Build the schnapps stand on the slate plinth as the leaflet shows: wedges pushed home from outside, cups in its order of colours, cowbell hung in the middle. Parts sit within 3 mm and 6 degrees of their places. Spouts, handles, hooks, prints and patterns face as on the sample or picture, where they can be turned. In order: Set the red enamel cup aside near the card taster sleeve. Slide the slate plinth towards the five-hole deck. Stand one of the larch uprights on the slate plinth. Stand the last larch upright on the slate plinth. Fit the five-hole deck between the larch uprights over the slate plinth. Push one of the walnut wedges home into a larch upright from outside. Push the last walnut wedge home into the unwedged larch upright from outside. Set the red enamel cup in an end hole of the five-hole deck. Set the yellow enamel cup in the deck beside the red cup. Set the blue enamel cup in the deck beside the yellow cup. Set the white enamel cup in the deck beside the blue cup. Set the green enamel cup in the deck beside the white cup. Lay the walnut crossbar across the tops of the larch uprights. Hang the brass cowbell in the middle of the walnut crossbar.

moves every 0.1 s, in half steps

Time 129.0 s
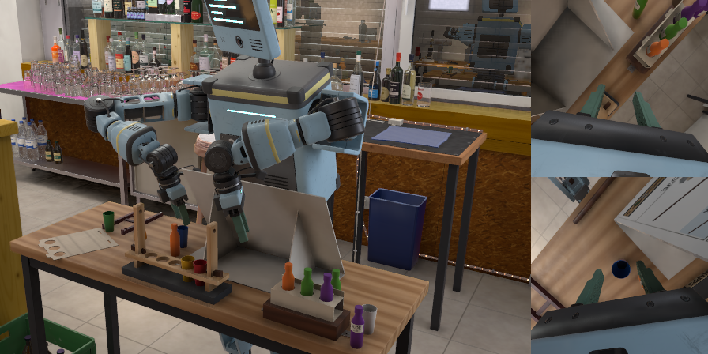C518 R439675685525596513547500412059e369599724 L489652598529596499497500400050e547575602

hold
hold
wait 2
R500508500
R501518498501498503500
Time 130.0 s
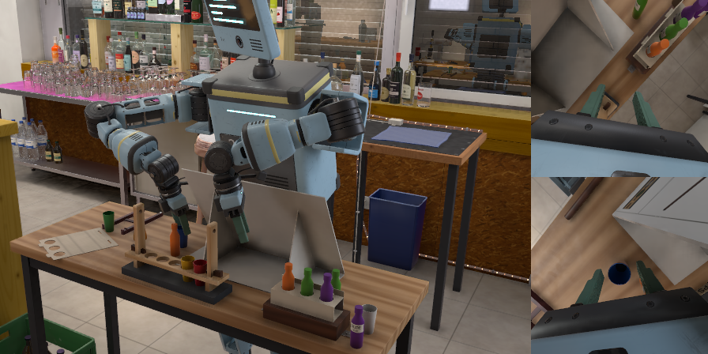C518 R439684684524596514548501412059e370604722 L489652598529596500497500400050e547576602

R500512500
hold
hold
R500500500500500500460
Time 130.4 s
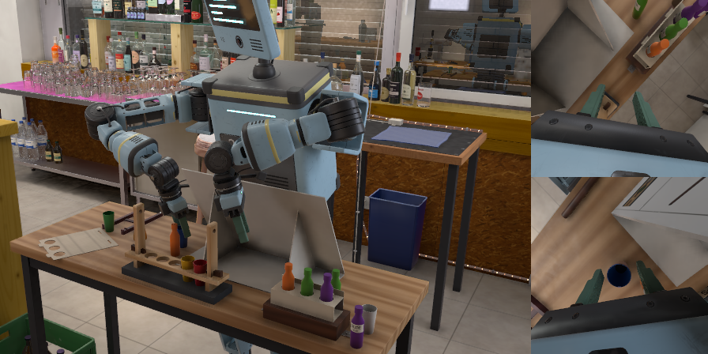C518 R439685684524596514548501412059e370605722 L489652598529596499497500400050e547576602

R500500500500500500460
R500500500500500500460
R500498500500500500461
hold
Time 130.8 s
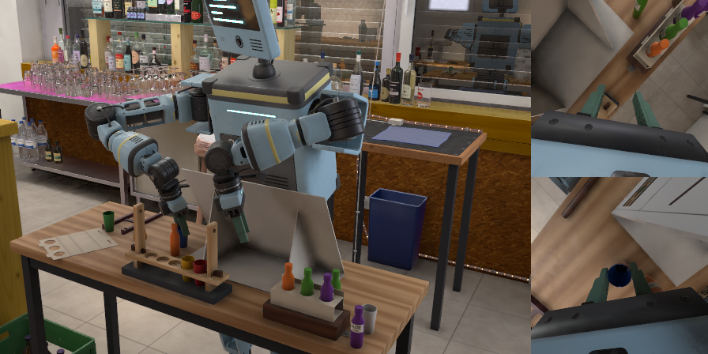C518 R439685684524596514548501412036e370605722 L489652598529596499497500400050e547576602

hold
hold
R498488499 L511500489
R494472500 L527502476
R475452499e488464525 L552506456499496502500
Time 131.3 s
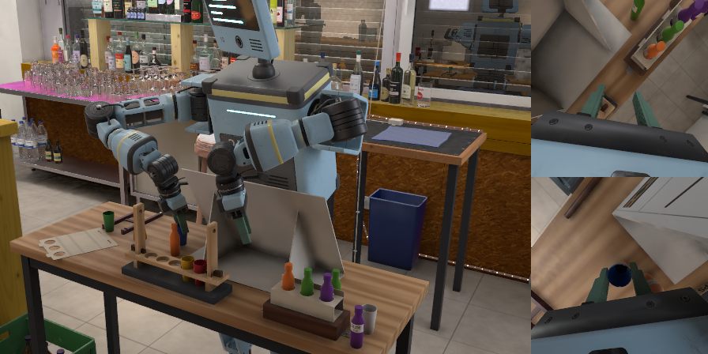C518 R438683684524596514548501412036e369603723 L491652596529596499497500400050e549576602

R455438495500502500500 L573508440497488503500
R445428476500510500500 L588508434496478505500
R445430455500516500500 L598508437496470505508
R461440429502522501500 L603510446495462507500e594506511
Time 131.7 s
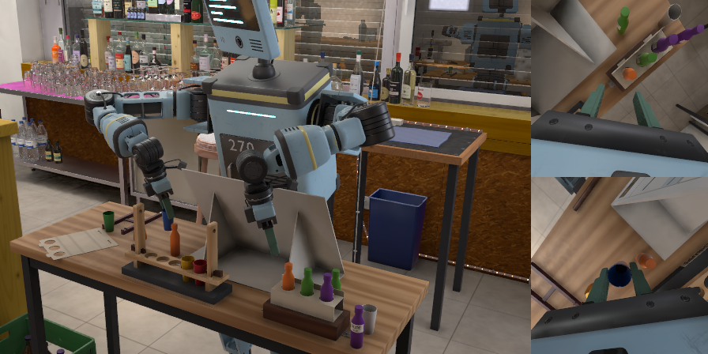C518 R427668679525596512542501409036e367595730 L511654582526597501513498401058e567578601

R479448410501526503500 L607512452495456507500
R501462399499526502500 L607512463495454507500
R516478394499528502500e524486421 L610514472497452507500
R528490395498528499500e534490414 L610514477497450507500
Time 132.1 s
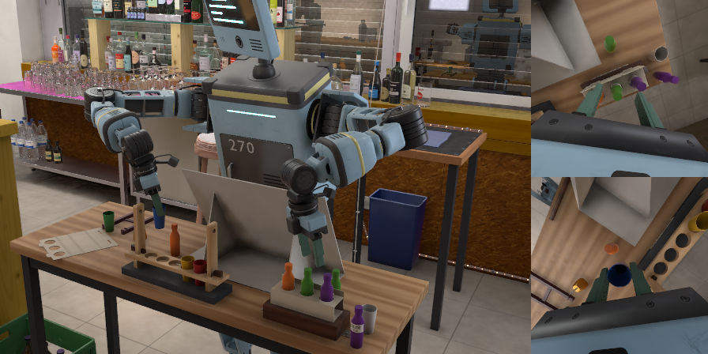C518 R426659658525596508523502403036e371591717 L534656574519598506546497411058e589581606

R536498396498526499500e540498415 L608520476498448506500
R545506397498524499500e546506415 L603530467499448504500e567534533
R547518402500522500500e550514416 L594544462500450504500
R546526411500518500500e551518425 L576558461501460503500
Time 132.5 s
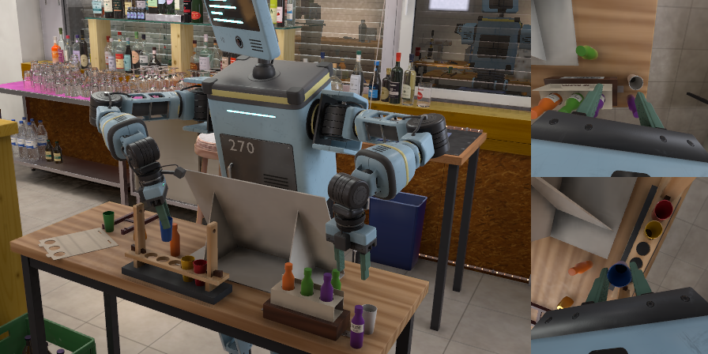C518 R435660635527596503504502400036e381592698 L557663568511599512577499436058e604588613

R541528424498512499500e550520438 L552564467501472503500
R526528450498508499500 L527556481500486500500
R512524475 L509540493498496499500
L503522499
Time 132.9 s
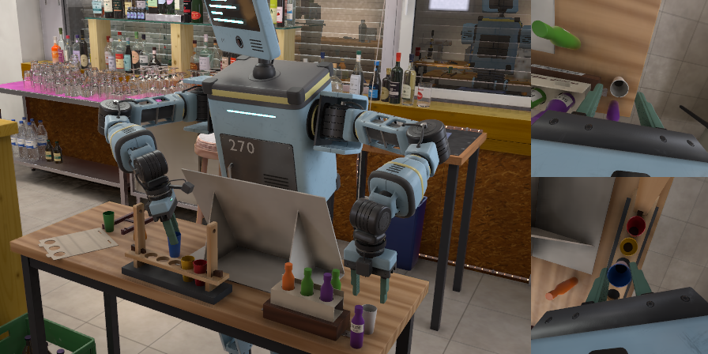C518 R441666623527596501498501400036e389596688 L565675563509599513585500447058e603592613

R500504500 L500506500500500500500
hold
L500500500
hold
R500500500
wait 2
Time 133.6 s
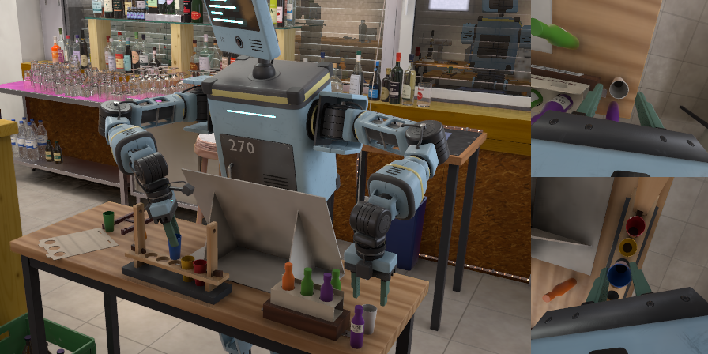C518 R442667623527596500498501400036e389596688 L565676563509599513585500447058e603592612

L500508500
L500518500
L500534500
L500542500
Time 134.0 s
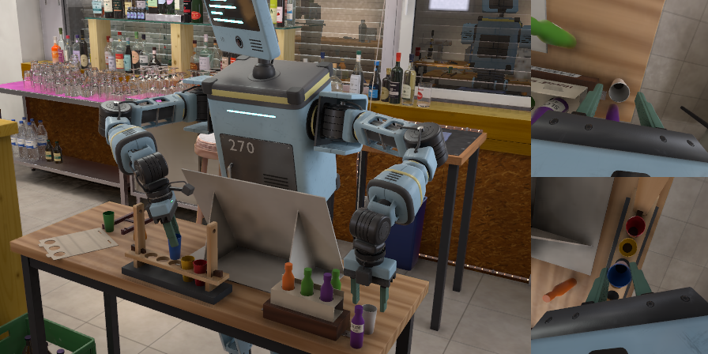C518 R442667623527596500498501400036e389596688 L565681563509599513585500447058e602594612

L500536500
L500522500497500501500
L500510500
hold
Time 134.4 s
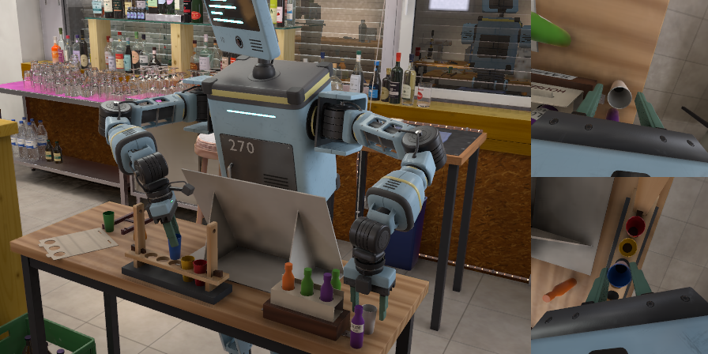C518 R442667623527596500498501400036e389596688 L565685563509599512585499447058e601596611

hold
L500500500500500500460
L500500500500500500460
L500500500500500500460
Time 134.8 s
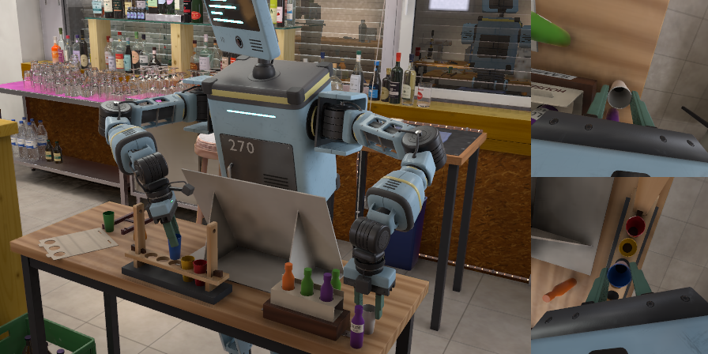C518 R442667623527596500498501400036e389596688 L565685563509599512585499447037e601596611

L500500500500500500462
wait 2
R500504500
R501508498499500497500
R501514498500500496500
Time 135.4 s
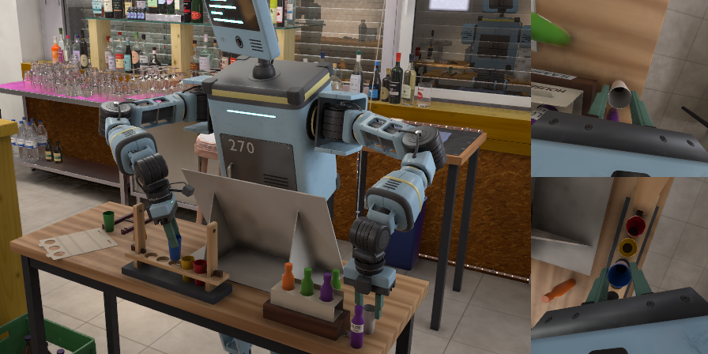C518 R442667623527596500498501400036e389597688 L565685563509599512585499447036e601596611

R499520497500500496500
R498530499
R500538500
R502542501
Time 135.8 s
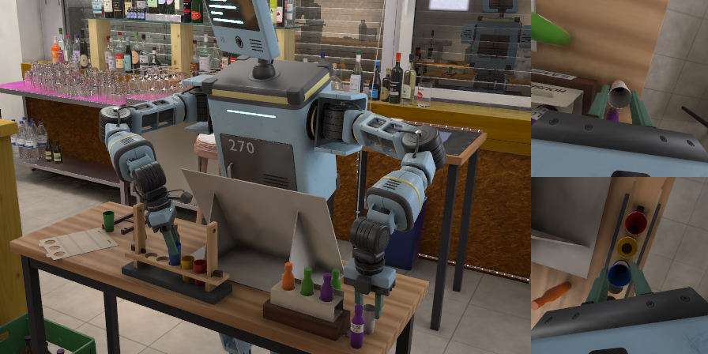C518 R441672623530596500498501400036e389601688 L565685563509599512585499447036e601596611

R500540500
R500528500
R500516500e503502497
R500508500
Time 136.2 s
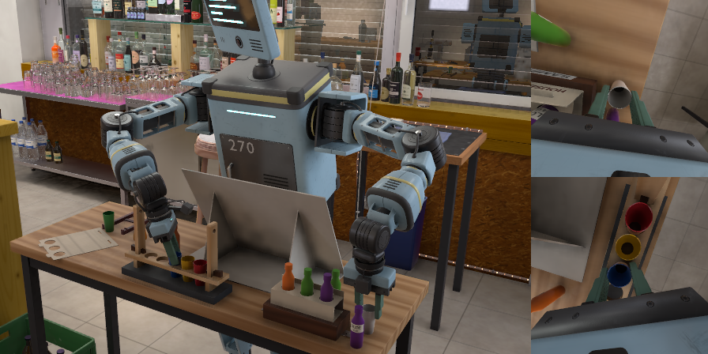C518 R442680623530596500498501400036e390604687 L565685563509599512585499447036e601596611

hold
hold
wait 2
R500504500500500500514
hold
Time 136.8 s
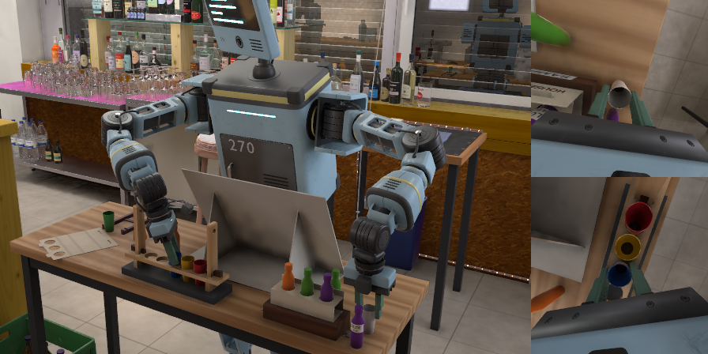C518 R442680623529596500498501400039e390604687 L565685563509599512585499447036e601596611

hold
hold
R500490500 L500492500
R500476500 L500478500
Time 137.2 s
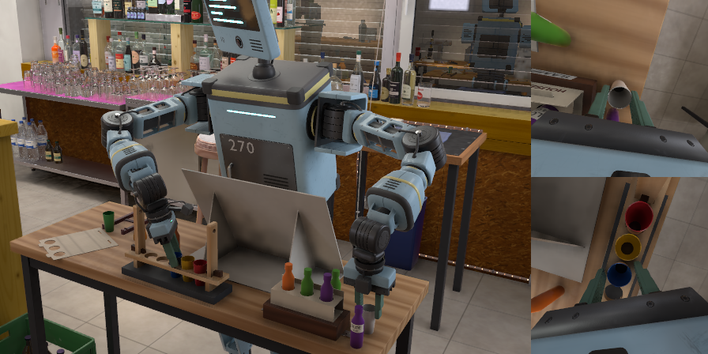C518 R442680623529596500498501400050e390604687 L565685563509599512585499447036e601595611

R499456504 L496454499
R496434511 L492428499
R486418531e469450529 L481408499501496498500
R472412556e454442553 L467398498501492498500e494464498
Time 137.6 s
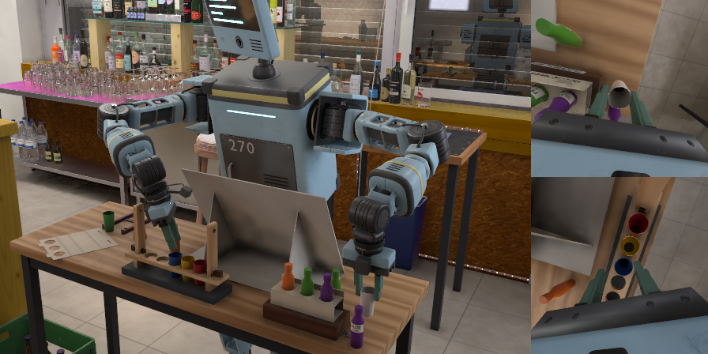C518 R440666626529596500498500400050e386596691 L563671562509599512585499448036e604591613

R461420577e445450573 L448400495500486500500e482462491
R454430589e444460588 L433406495498480499500e469464486
R449448596501502503508e447470595 L422422497498474499500
R443460602503504508500e454474600 L411430497499468502500
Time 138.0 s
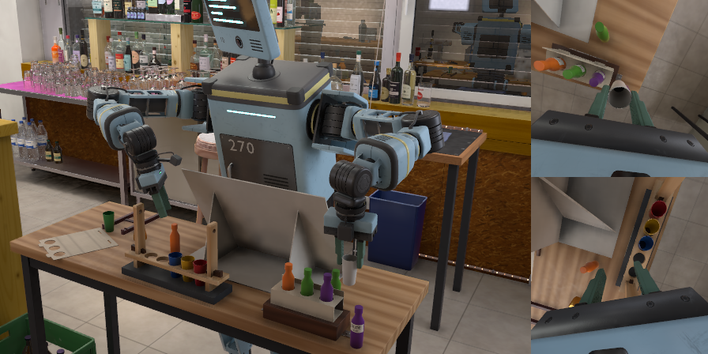C518 R432652642529596499498500400050e374587709 L552652562507599512591499458036e598584610

R438478604506506513500e462480601 L407440502499466502500
R431498604506510517500e473486597 L402446509497466501500
R427520603508512523500 L401456517500466500500
R424532595508512524500 L401458523500466500500
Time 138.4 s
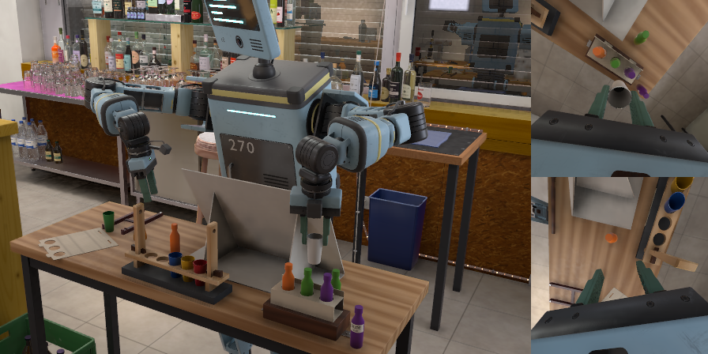C518 R416650667516599501490503401058e367584731 L528638563503599513599499486036e585577606

R419540591506512524500 L403456533499466502500
R417542590504512523500 L407456545499466502500
R417542590504510523500 L411460557499466502500
R416542587504510523500e506522595 L416464566500464500500e460466504
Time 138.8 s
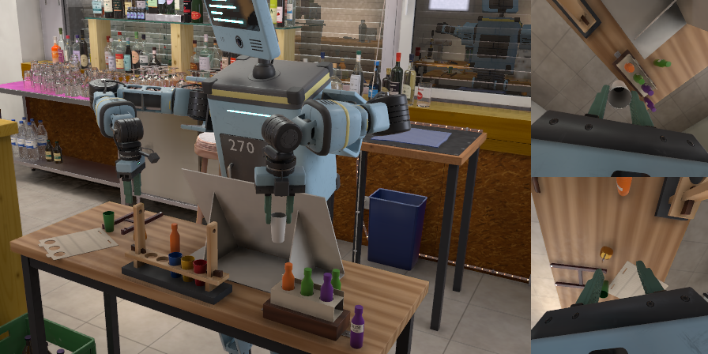C518 R399659687499600503481503402058e366590753 L507629572499599512599500512036e574572604

R416542583504512523500e513522593 L421470570502464501500e463468502
R416542583502510522500e520528596 L421478574502466501500e462472504
R421544581502508518500 L422486577502470501500e455474504
R428544573501506513500 L422494579502474501500
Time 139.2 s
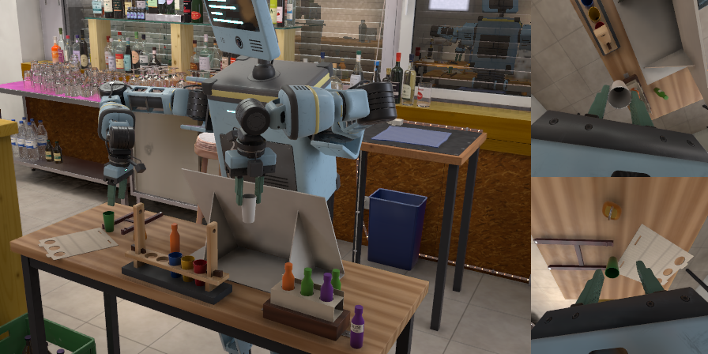C518 R381668705484599505473501404058e370595774 L489624588496599512593500536036e565565605

R444540555501504509500 L418506577502478501500
R467532534502502505500 L417520575502486501500
R483520515 L415530568502492501500
R494508504 L416538561
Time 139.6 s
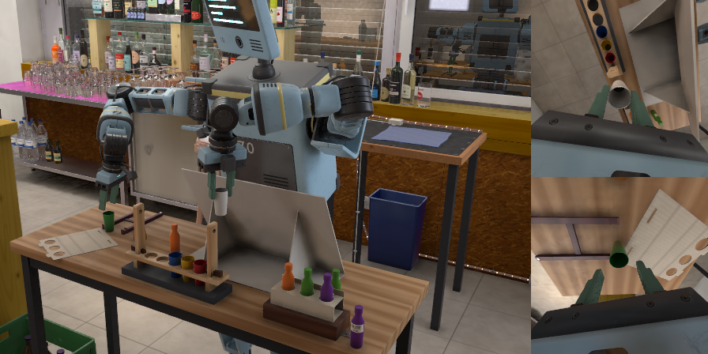C518 R372675713480598506471501404058e374598782 L471627605494599512588500547036e550563606

R500502500 L415546559
L416552555e413518513
L418560550e414522518
L418566545
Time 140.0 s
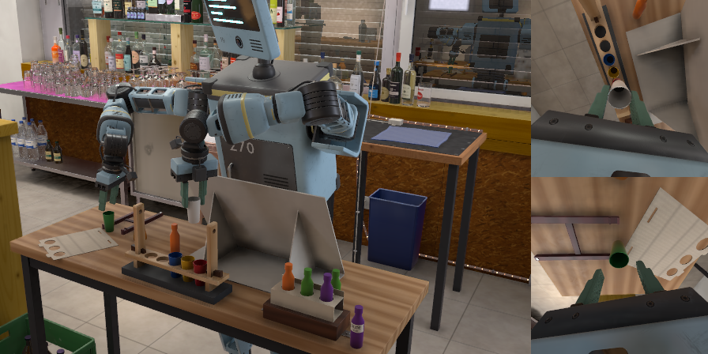C518 R372676713480598507471501404058e374598782 L452639617494599512588499547036e530567608

L422570540
L427574538
L436580533
L447580526
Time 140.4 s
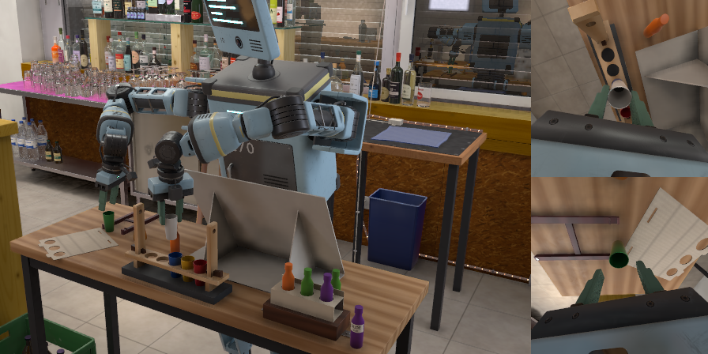C518 R372675713480598507471501404058e374598782 L438653624494599512588499547036e513578614

R500500500 L463570518
L480550507
L494526500501498503500
L500512500
